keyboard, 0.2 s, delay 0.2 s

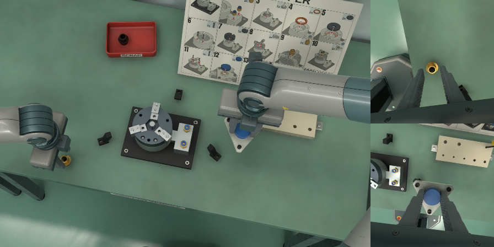R 143 1126 367, 0 100 0, 98 0 -20, 37. L -301 1272 341, 0 100 0, 19 0 98, 36. Base. Camera 1328, 1 95 32, 100 -1 0

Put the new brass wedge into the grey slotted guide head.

R> x36 L> f2
